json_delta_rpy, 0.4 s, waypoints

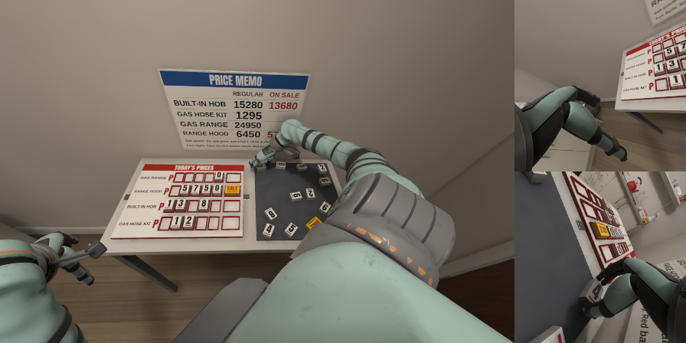R 426 -493 27, 19 -8 -98, 43 90 1, 45, tips 13 11 104, 18 68 105, 4 69 105. L 397 81 218, 0 0 -100, -100 0 0, 81, tips 13 10 103, 18 -89 104, 3 -90 105. Base. Head -47 47. Camera 81 -61 631, 42 -50 -76, -73 -69 5

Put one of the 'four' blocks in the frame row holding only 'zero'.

{"right": {"position": {"x": -0.5, "y": -0.9, "z": -3.0}, "rotation": {"roll": -0.1, "pitch": 0.0, "yaw": 0.0}, "grip": 0.47, "thumb": {"thumb_x": -0.9, "thumb_y": 2.1, "thumb_z": 0.0}, "index": {"index_x": 0.0, "index_y": -3.4, "index_z": 0.0}, "middle": {"middle_x": 0.0, "middle_y": -3.3, "middle_z": 0.0}}, "left": {"position": {"x": -0.1, "y": 0.1, "z": 0.0}}}
